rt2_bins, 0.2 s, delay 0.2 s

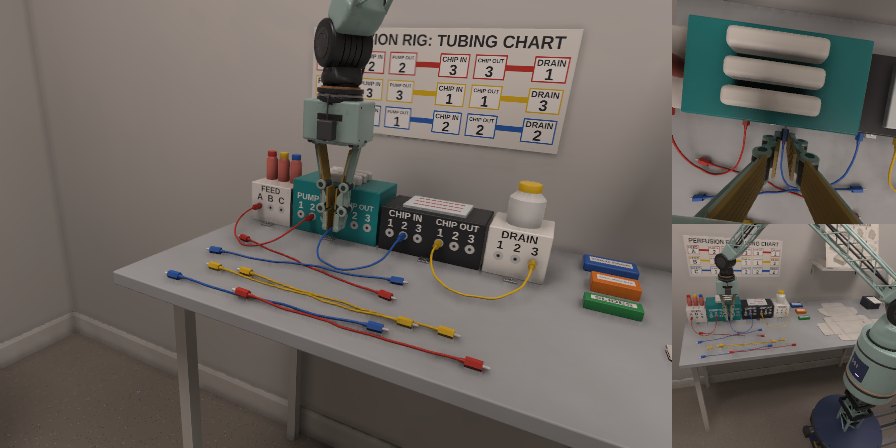R 746 -523 60, 0 0 -100, -100 -1 0, 12. Base. Camera 358 259 343, 42 -85 -32, -89 -46 6

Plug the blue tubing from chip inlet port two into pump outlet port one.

0 128 124 129 128 128 128 255 128 128 128
